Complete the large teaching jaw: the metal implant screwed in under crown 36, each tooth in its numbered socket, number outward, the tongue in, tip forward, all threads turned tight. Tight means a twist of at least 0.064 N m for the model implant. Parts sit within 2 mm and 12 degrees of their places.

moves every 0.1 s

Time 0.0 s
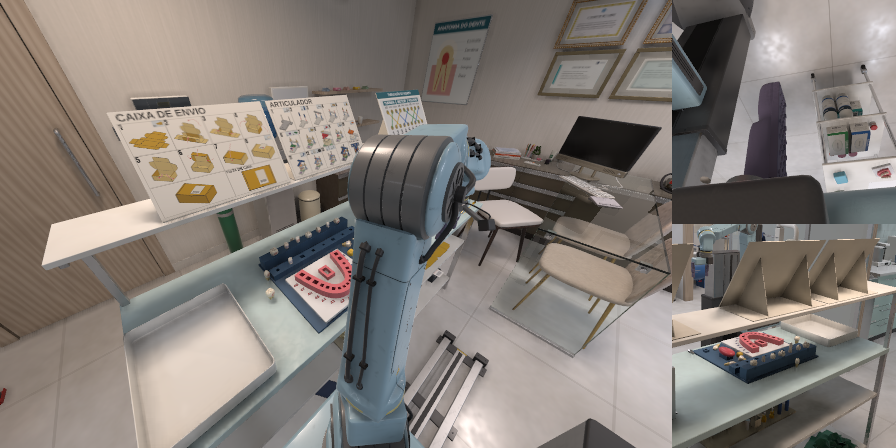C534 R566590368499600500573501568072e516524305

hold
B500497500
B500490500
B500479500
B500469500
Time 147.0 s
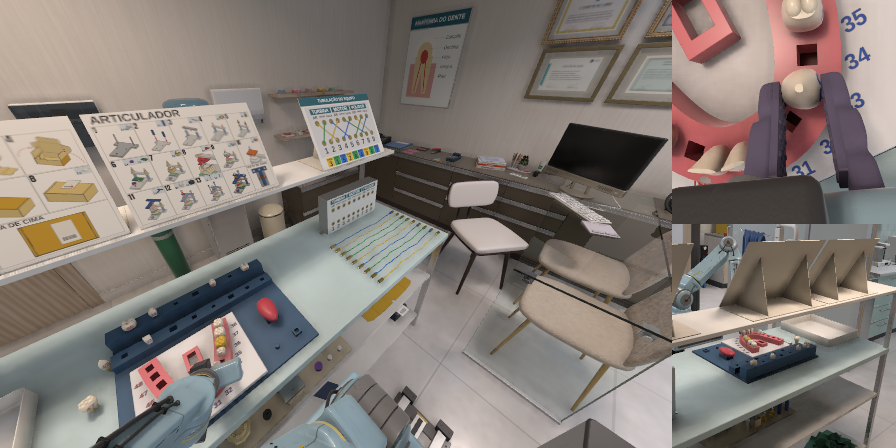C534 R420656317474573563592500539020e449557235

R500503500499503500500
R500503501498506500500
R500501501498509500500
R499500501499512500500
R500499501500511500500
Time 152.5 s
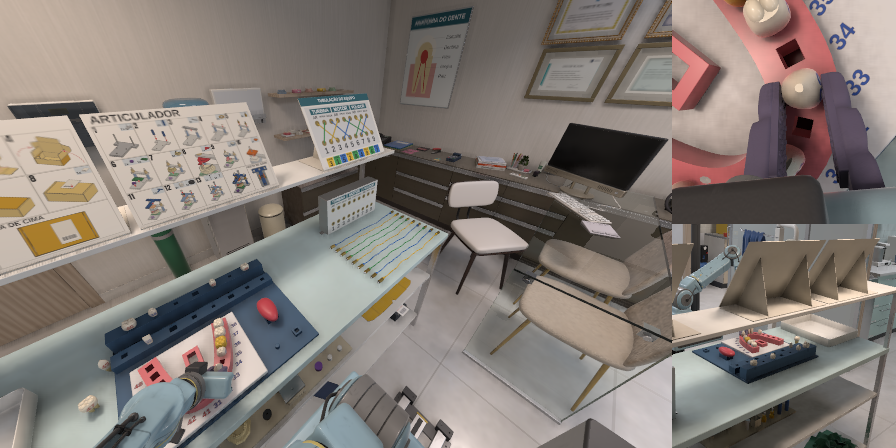C534 R420659318501573568600500498023e444570225

hold
hold
R500500500500500500503
R499501500499500500500
R499499500
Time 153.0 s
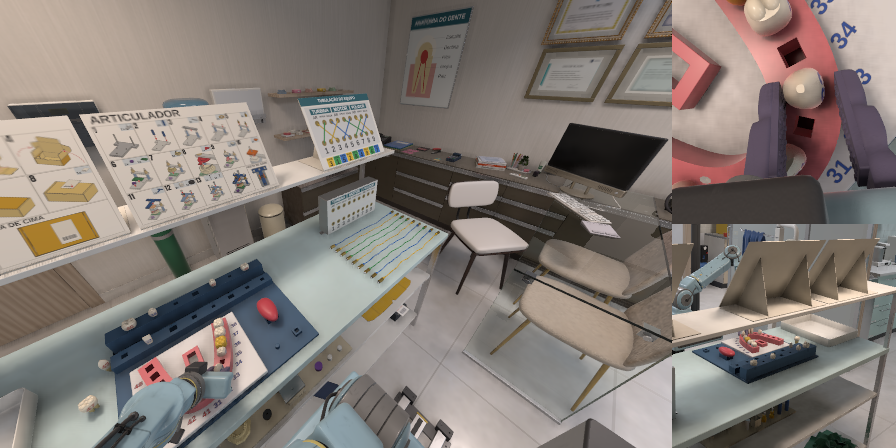C534 R420660318501574568600500498027e444570226

R499492500
R497483501
R492474503499499500500
R482472505497496498505
R468478510494492497500
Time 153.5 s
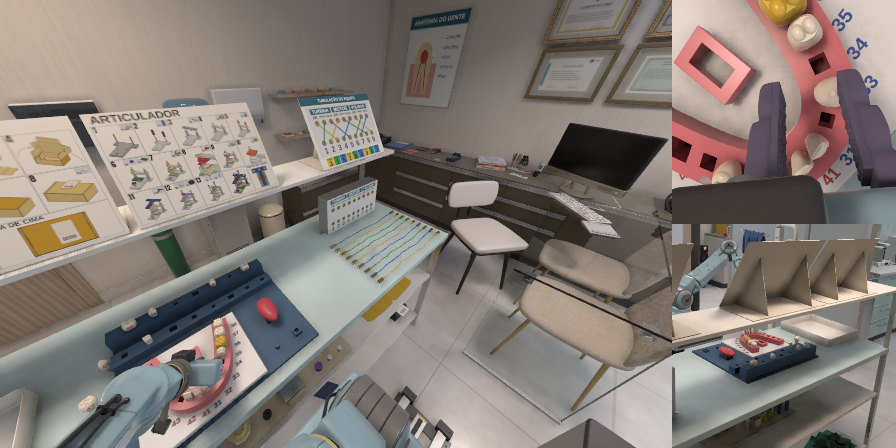C534 R414648320500576565600498503032e448563228

R456487514492489496507
R452496516492488496500
R452501514493488496504
R451504515493487497500
R450504515492487497504
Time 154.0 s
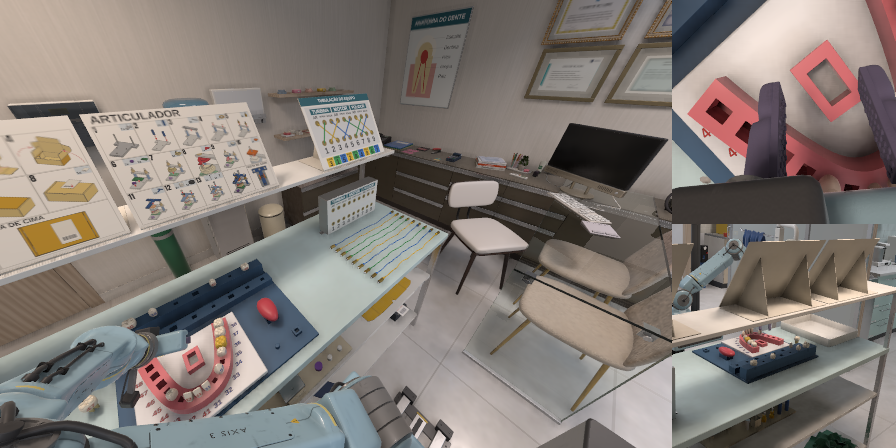C534 R387647328492585552596493526042e440557251

R451504515492487497500
R451504514493486498504
R451505515493486499500
R451505514493486499503
R451505514493486499500
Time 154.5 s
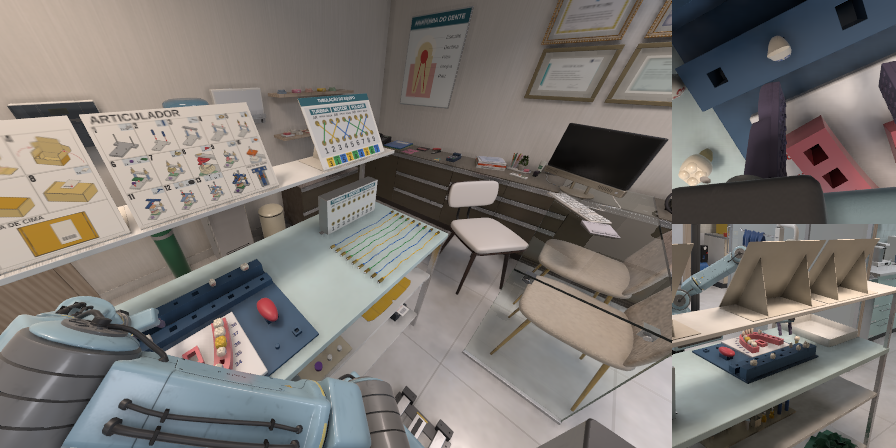C534 R360648336484591537586495550051e429562275

R452504514494486500503
R457505513495487501500
R465505510496490501500
R475503506497493500500
R484503503498495500500
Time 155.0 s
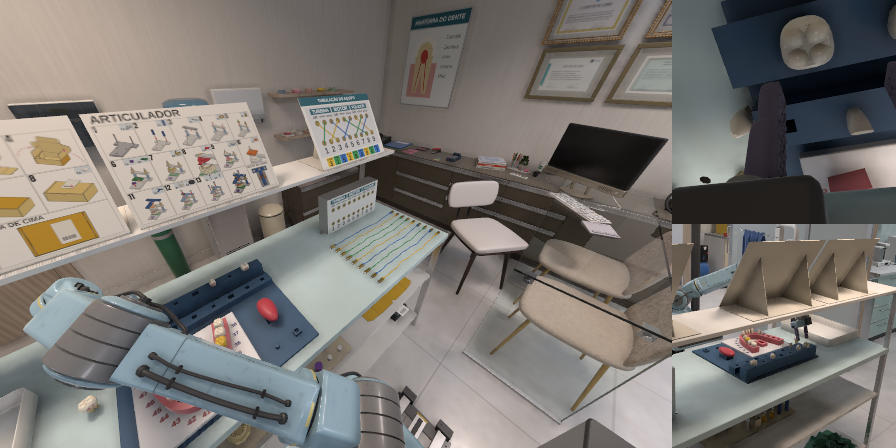C534 R341650342478594526575499566054e422575292

R492502501
R497501500499499501500
R500501500
hold
R499501501499500499495
